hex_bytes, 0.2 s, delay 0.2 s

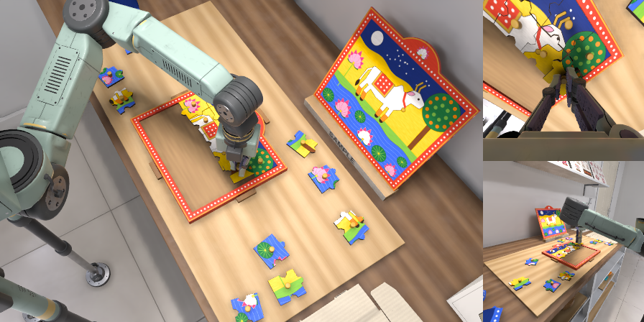R -7 878 463, 0 100 0, 98 0 -21, 9. Base. Camera 1764, 0 88 47, 100 0 0

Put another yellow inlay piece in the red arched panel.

8027FE807800800800FFB800800800
